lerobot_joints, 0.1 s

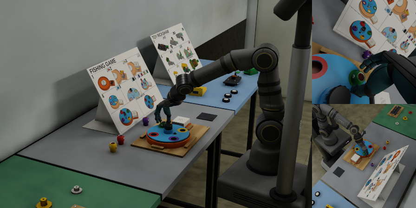R joints -21 1 -5 119 -36 33 61, 478 75 56, 0 2 -100, 95 -30 0, 42, tips 12 12 105, 20 67 106, 5 66 105. Torso joints 369. Base. Camera -413 1419 761, 53 -77 -36, -82 -57 0
{"j1.pos": -21.4, "j2.pos": 1.4, "j3.pos": -5.1, "j4.pos": 118.9, "j5.pos": -36.2, "j6.pos": 32.9, "j7.pos": 60.6, "grip.pos": 52, "thumb_x.pos": 12.4, "thumb_y.pos": 12.1, "thumb_z.pos": 104.6, "index_x.pos": 20.5, "index_y.pos": 66.9, "index_z.pos": 105.9, "middle_x.pos": 5.4, "middle_y.pos": 66.3, "middle_z.pos": 105.3, "t1.pos": 369.3, "forward.pos": 0.0, "left.pos": 0.0, "turn_left.pos": 0.0}

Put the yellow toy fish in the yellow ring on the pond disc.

{"j1.pos": -22.2, "j2.pos": 1.0, "j3.pos": -4.0, "j4.pos": 114.0, "j5.pos": -32.1, "j6.pos": 37.2, "j7.pos": 55.5, "grip.pos": 53, "thumb_x.pos": 12.6, "thumb_y.pos": 11.4, "thumb_z.pos": 104.6, "index_x.pos": 20.4, "index_y.pos": 67.7, "index_z.pos": 105.8, "middle_x.pos": 5.4, "middle_y.pos": 66.7, "middle_z.pos": 105.2, "t1.pos": 369.3, "forward.pos": -0.1, "left.pos": -0.1, "turn_left.pos": 0.0}
